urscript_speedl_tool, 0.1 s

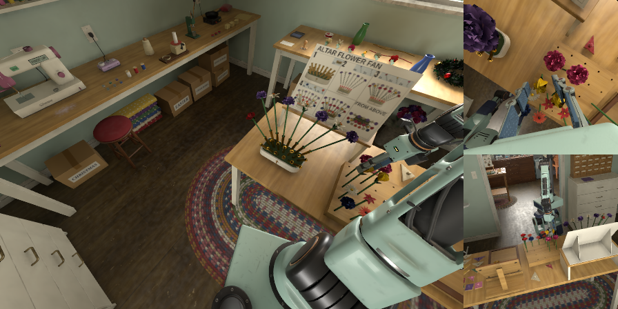R 527 564 330, -7 99 13, 98 5 19, 57. Base. Camera 787, 0 82 57, 100 0 0

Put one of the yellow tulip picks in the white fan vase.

speedl(in_tool([0.000, 0.000, 0.000, 0.00, 0.00, 0.00]), a=5)
rq_move(201)
set_base([0.000, 0.000, 0.00])
